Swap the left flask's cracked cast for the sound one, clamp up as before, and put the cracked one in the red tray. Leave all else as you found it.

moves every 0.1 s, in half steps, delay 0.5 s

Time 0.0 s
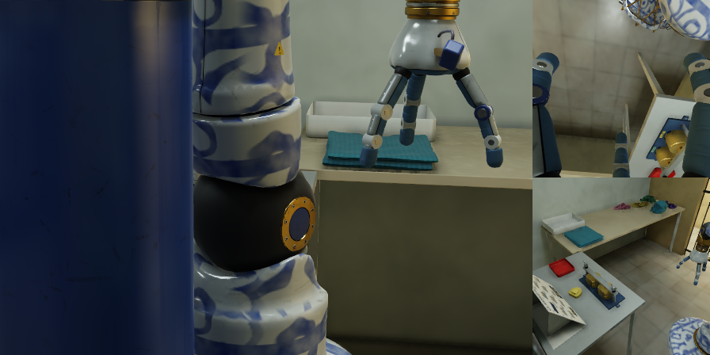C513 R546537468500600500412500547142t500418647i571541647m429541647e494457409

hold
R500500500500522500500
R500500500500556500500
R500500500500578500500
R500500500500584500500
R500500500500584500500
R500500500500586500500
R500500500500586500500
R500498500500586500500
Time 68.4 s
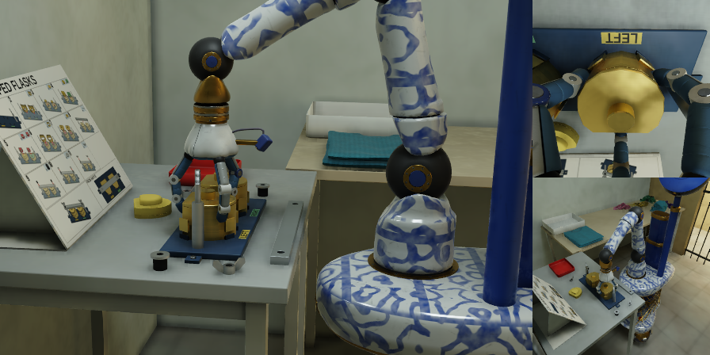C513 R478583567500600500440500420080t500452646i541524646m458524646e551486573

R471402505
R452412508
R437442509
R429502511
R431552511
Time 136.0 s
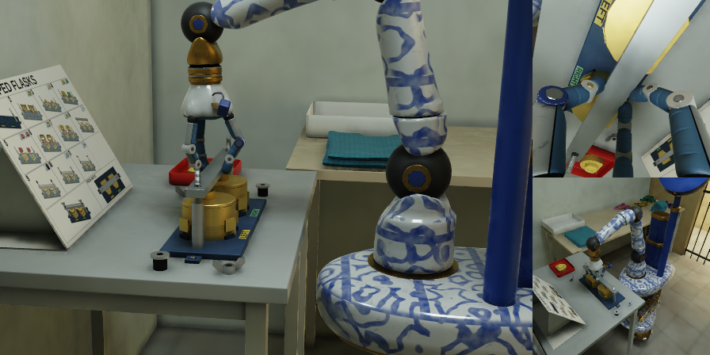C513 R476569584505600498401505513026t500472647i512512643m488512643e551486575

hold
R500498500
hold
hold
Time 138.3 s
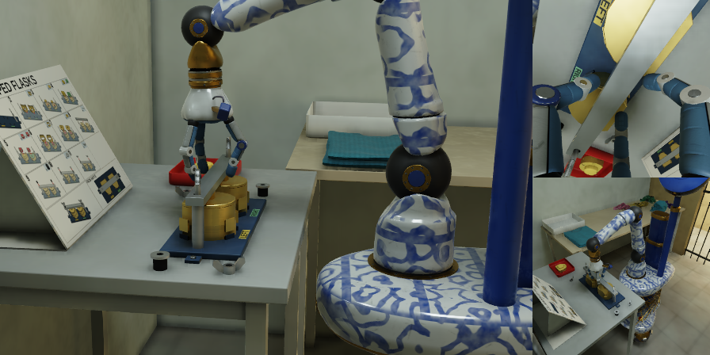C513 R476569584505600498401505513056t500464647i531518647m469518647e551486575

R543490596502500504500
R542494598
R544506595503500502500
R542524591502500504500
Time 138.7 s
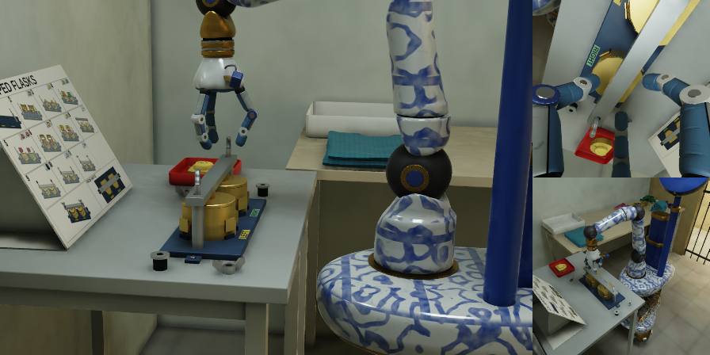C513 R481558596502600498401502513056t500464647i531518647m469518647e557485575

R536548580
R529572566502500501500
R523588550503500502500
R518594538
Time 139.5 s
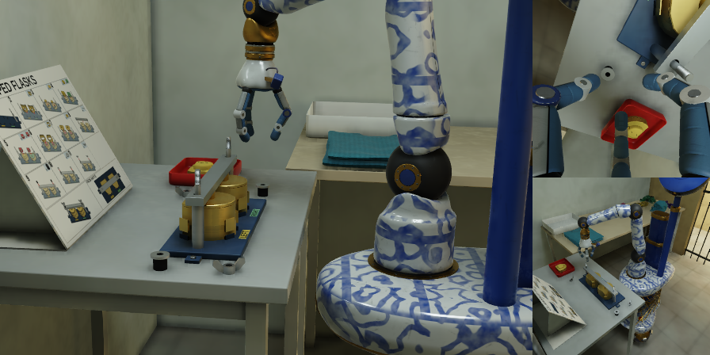C513 R498567635497600499401497512056t500464647i531518647m469518647e556485582

hold
hold
hold
R497522501t500506500i495497500m505497500
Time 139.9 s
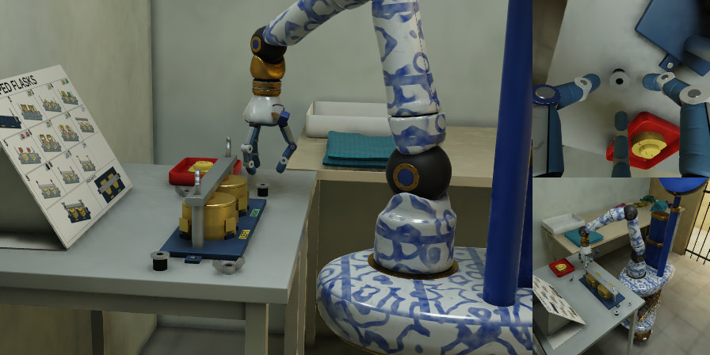C513 R500583641496600500401496512056t500464647i531518647m469518647e552486586

R497542501
R500544500t500506500
R501532498t500502500
R500516500t500505498i494496498m506496498
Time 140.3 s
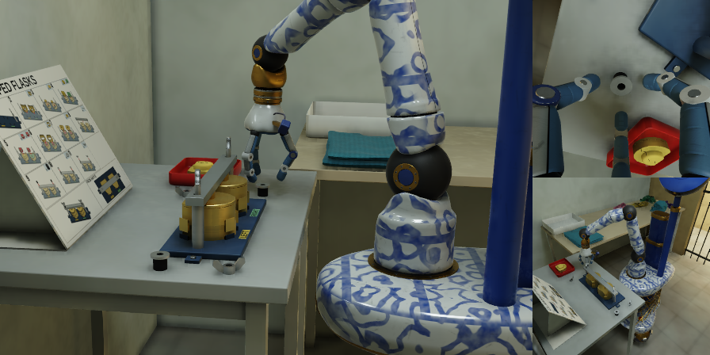C513 R500586641496600501401495512056t500464647i531518647m469518647e551487586

Rt500501500i498499500m502499500
Rt500504499i496498499m504498499
Rt500508498i492495497m509495497
Rt500501501i499499501m501499501
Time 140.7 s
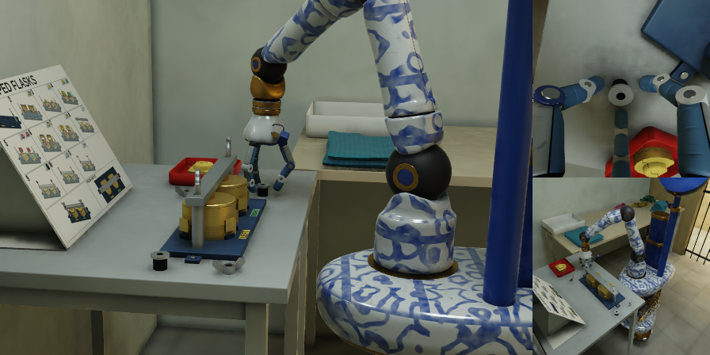C513 R500592641496600500401496512045t500470647i527516647m473516647e548488588

Rt500504501i496498501m504498501
Ri499500502m501500502
Rt500504500i497498500m503498500
Rt500505500i496498500m504498500
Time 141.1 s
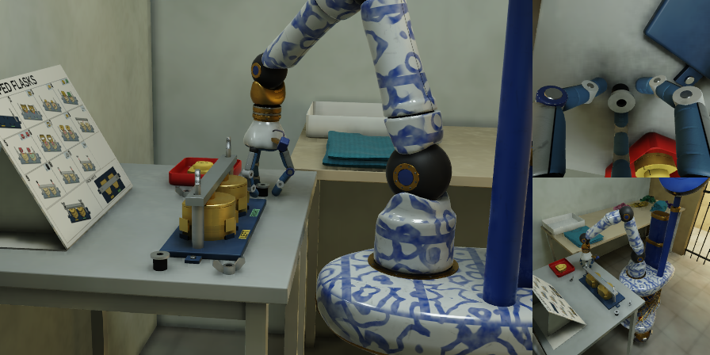C513 R500594641496600501401495512038t500473646i524514646m477514646e547488589

Rt500501500i499499500m501499500
Rt500504499i495497498m505497498
Rt500501500i499499500m502499500
Rt500502499i498499499m502499499
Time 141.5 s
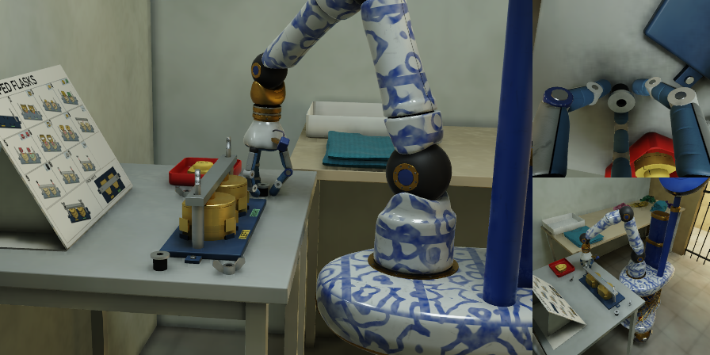C513 R500594641495600501401495512026t500479646i519511646m482511647e547488589

Rt500504498i494497497m506497497
Rt500506497i492496496m507496496
Rt500505498i493496497m507496497
hold
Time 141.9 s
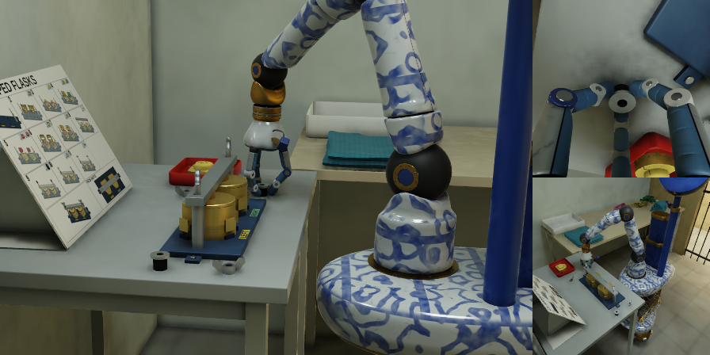C513 R500594641495600501401495512019t500483646i516509646m485509646e547488589

hold
R498476499
R496450495
R490426486
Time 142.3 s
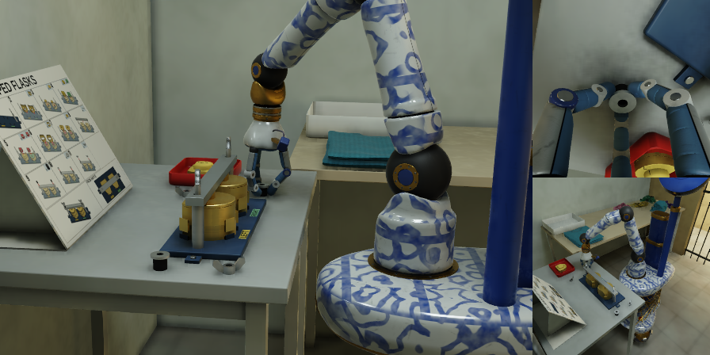C513 R500594641495600501401495512017t500484646i515508645m486508645e547488589

R483414482
R477408473
R473410468498500499500
R470414464
R465418461
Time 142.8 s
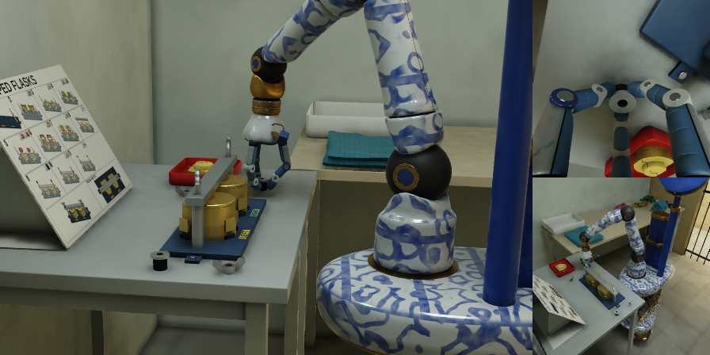C513 R500589641495600501401495513017t500484646i515508645m486508646e549487587

R457430451499500497500
R453446444
R457468449
R469484463
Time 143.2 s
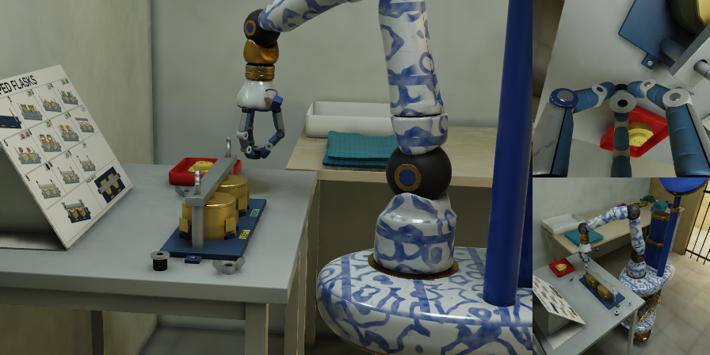C513 R495571635495600501401495512017t500484646i515508645m486508646e555485582

R482494479
hold
hold
hold
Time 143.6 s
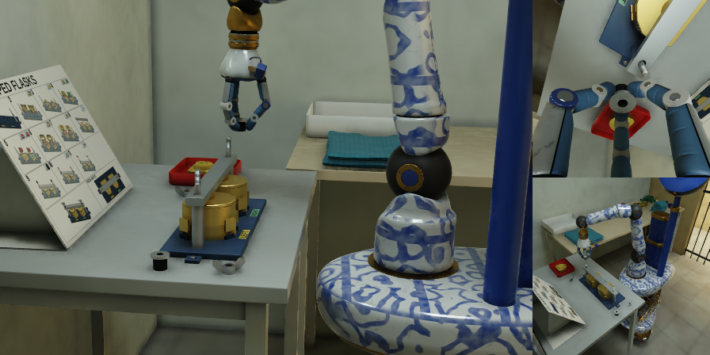C513 R486555624497600501401497512017t500484646i515508645m486508646e556485579

R500502500
R500506500
R500510500
R500512500
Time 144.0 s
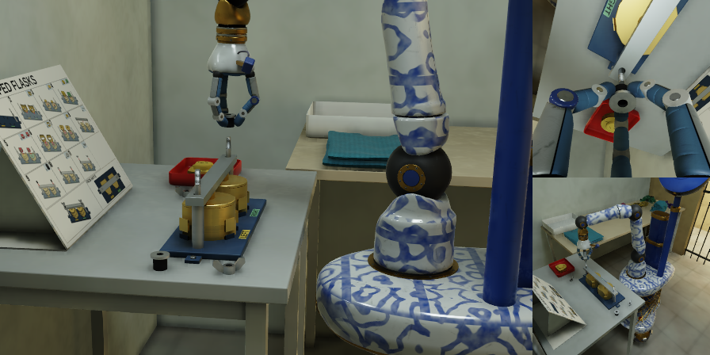C513 R483554620497600501401497512017t500484646i515508645m486508646e555485579

R499512502
R499510502
R500510500
R501510498
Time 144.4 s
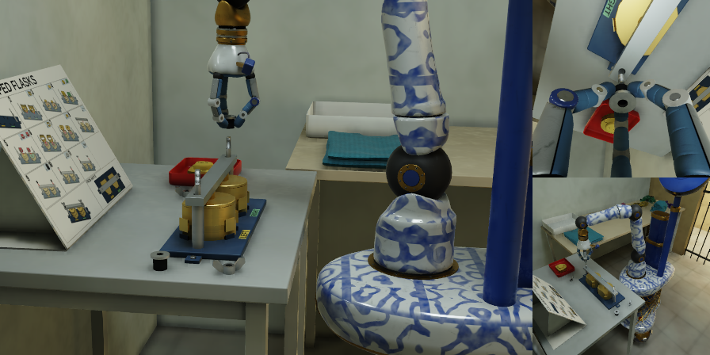C513 R483555620497600500401497512017t500484646i515508645m486508646e555485579

R500508500
R500508500
R500508500
R500508500
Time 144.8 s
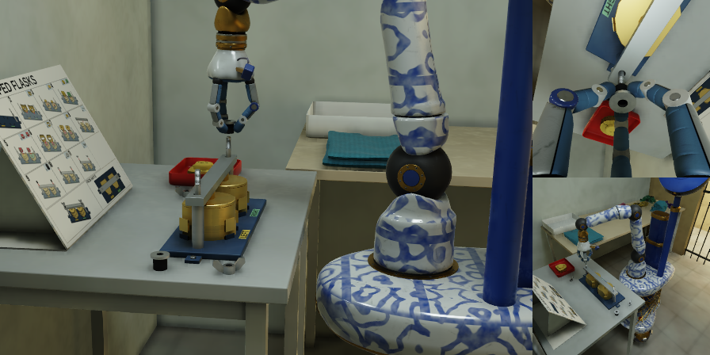C513 R483557620497600500401497512017t500484646i515508645m486508646e554485579

R500510500
R500512500
R500512500
R500510500
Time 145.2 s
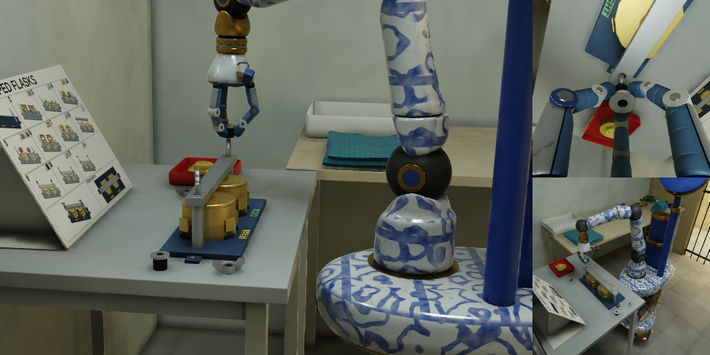C513 R483559620497600500401497512017t500484646i515508645m486508646e554485579

R502510501
R502510501i493498497m506495496
R500508500
R498506499
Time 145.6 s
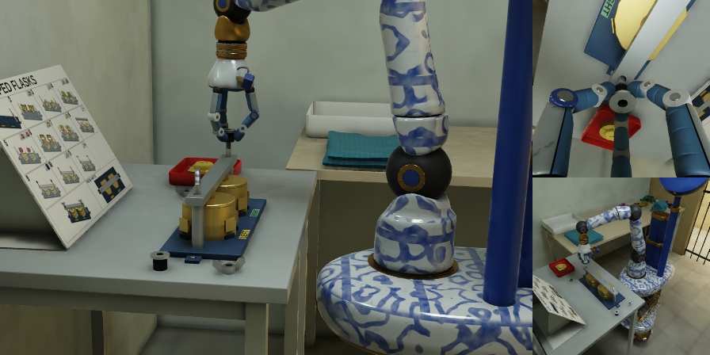C513 R483561620497600500401497512017t500484646i515508645m486508646e554485579

R498506499
R500508500i494497497m507497497
R500510500t500503499i497498499m504499499
R500510500
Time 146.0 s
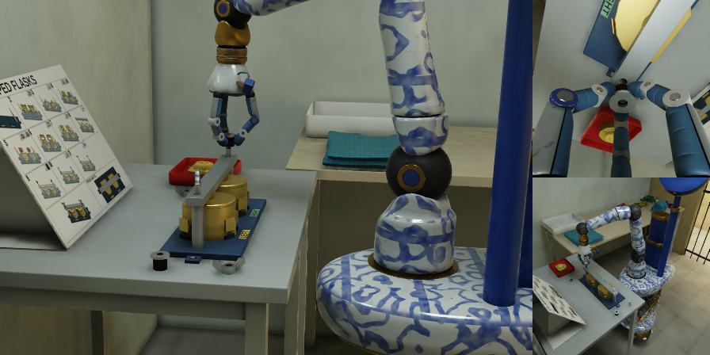C513 R483564620497600500401497512017t500484646i514509645m486508645e554485579

R500512500m505498498
R500512500500498500500
R500510500
R500510500i495497498
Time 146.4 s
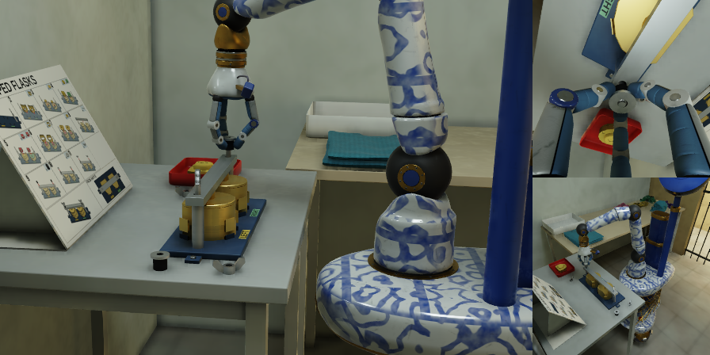C513 R483565620497600500401497512017t500484646i514509645m485508645e553485580

R500508500
hold
Rt500504498i495497497m506497497
Ri494496497m507496497
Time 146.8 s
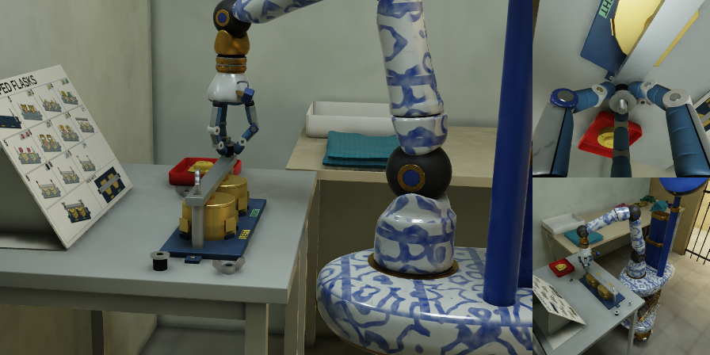C513 R483568620497600500401497512018t500484646i515509646m485508646e553486580

hold
Rt500502500i497498499m503498499
Rt500500501i500500501m500501500
Rt500499500i501501500m499501500
Rt500498500i501501500m498501500
Rt500498500i502501500m498501500
Rt500497500i503502500m498501500
Rt500492500i508505501m493504501
Ri510506501m493504501
Ri510506501m493504501
R500502500t500498500i508505501m495504501
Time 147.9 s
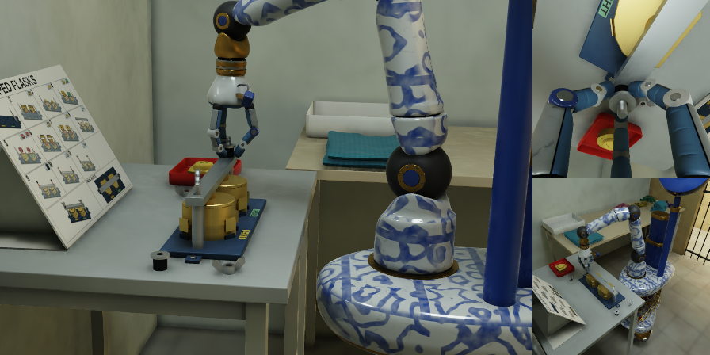C513 R483569620497600500401497512020t500482646i516509646m484509646e552486580

Rt500499500m496503500
Rm496503500
R500486500m498501500
R500458500m501499500
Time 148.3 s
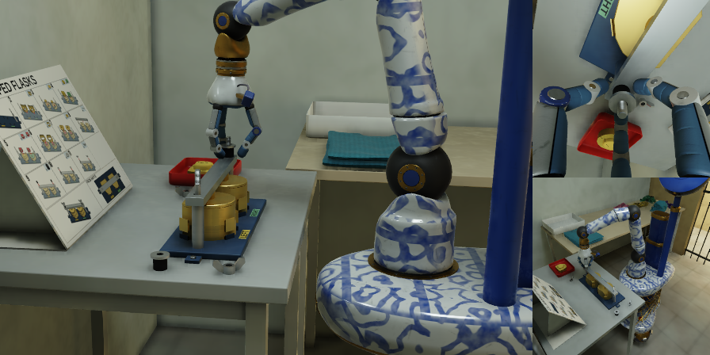C513 R483569620497600500401497512035t500474646i522513646m479512646e552486580

R491428506i498499500
R478412519i496498500m502499500
R461442532499502497500i496497500
R446502544
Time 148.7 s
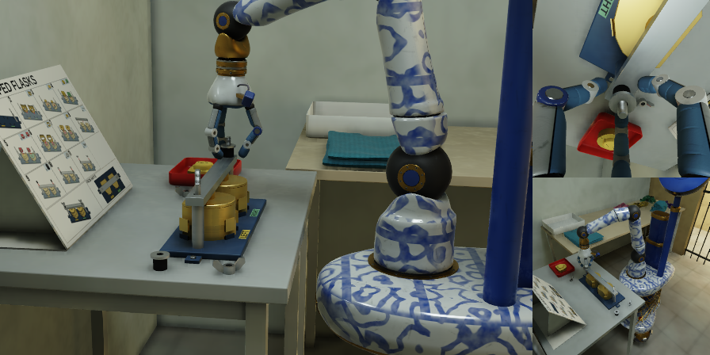C513 R483569620497600500401497512043t500473646i527515646m474515646e552486580

R441558548499500497500
R448588540499500497500
R454598535
R457602534
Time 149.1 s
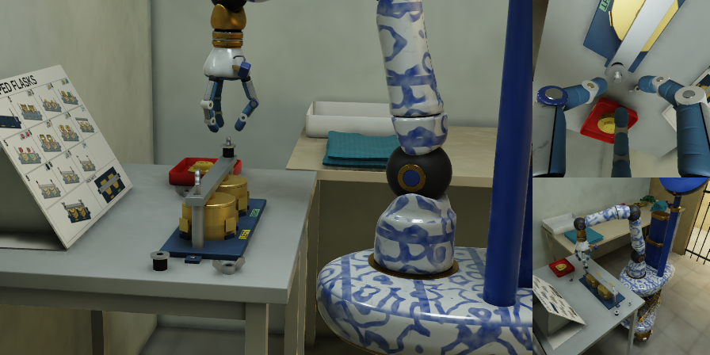C513 R480554622497600501401497512041t500473646i526515647m476514646e552486580

R462594533500500500500
R468578527
R478552517
R488524507
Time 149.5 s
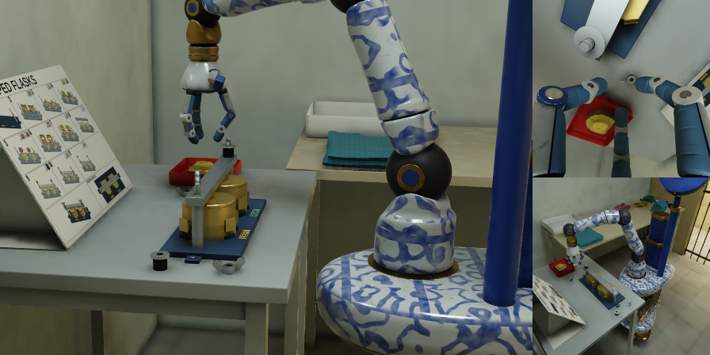C513 R469566631500600500401500512039t500473646i524514647m476514646e538491587

R497506501502500501500
hold
hold
R500522500502502501500t500501500i498499500m501499500
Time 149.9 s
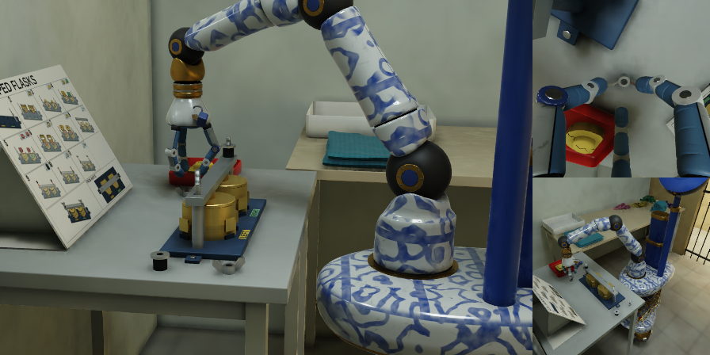C513 R461584637501600499401501513039t500473646i524514647m476514646e527498594

R501542498502504501500t500504499i494497498m505497499
R501544498t500502500i498499500m501499500
R500530500t500502499i497499499m502499499
R500516500t500504499i494497498m505497498
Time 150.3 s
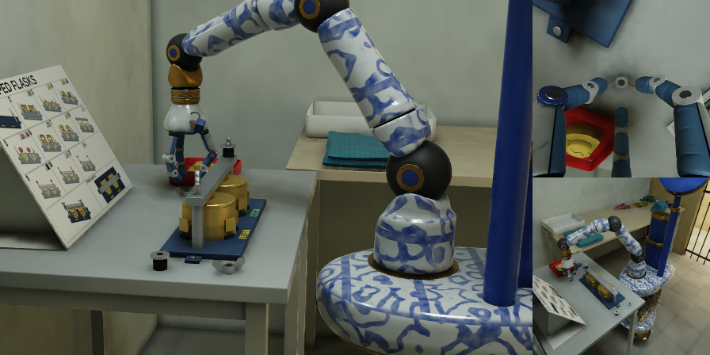C513 R460585637500600500401500513039t500473646i524514647m476514646e525499595

Rt500499501i501501501m500500501
hold
hold
R500500500t500503500i498499500m501499500
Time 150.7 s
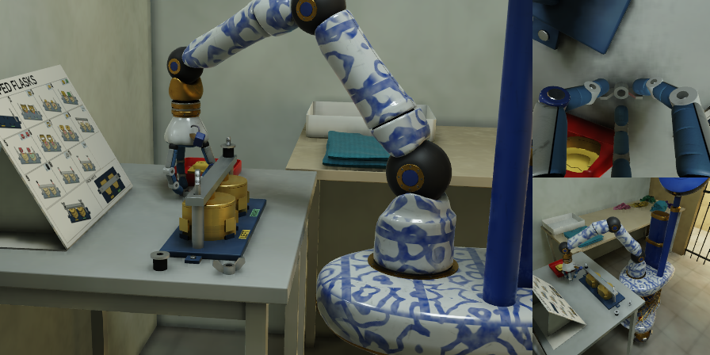C513 R460593637500600500401500514033t500475646i521512646m478513646e524500595

Rt500506500i495497500m504497500
hold
Rt500505500i496497500m504498500
Rt500505500i495497500m505498500
